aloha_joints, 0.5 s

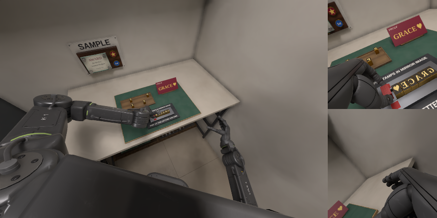R joints -17 17 -3 102 -50 9 148, 484 -191 74, 61 78 -10, 79 -61 7, 81, tips 13 -10 103, 18 89 104, 3 90 105, -11 90 102, -24 88 86. L joints 60 53 -99 123 11 -76 134, 462 169 60, 23 -31 -92, -80 -60 0, 9, tips 13 -25 104, 13 -54 105, 6 -38 52, -9 -36 47, -18 -35 43. Torso joints 763. Base. Camera 123 17 624, 57 14 -81, 23 -97 0
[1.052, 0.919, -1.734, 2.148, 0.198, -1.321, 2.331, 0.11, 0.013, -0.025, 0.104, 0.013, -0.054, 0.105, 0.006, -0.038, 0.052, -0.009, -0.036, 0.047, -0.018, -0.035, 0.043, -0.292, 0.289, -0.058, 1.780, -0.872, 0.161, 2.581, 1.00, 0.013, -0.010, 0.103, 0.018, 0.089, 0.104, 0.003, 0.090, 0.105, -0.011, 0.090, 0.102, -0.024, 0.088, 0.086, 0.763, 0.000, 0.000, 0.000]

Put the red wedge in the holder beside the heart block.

[1.047, 0.899, -1.732, 2.135, 0.196, -1.329, 2.335, 0.00, 0.014, -0.036, 0.102, 0.014, -0.043, 0.102, 0.006, -0.038, 0.052, -0.009, -0.036, 0.047, -0.018, -0.035, 0.042, -0.292, 0.289, -0.057, 1.780, -0.872, 0.161, 2.581, 1.00, 0.013, -0.010, 0.103, 0.018, 0.089, 0.104, 0.003, 0.090, 0.105, -0.011, 0.090, 0.102, -0.024, 0.088, 0.086, 0.763, 0.000, 0.000, 0.000]
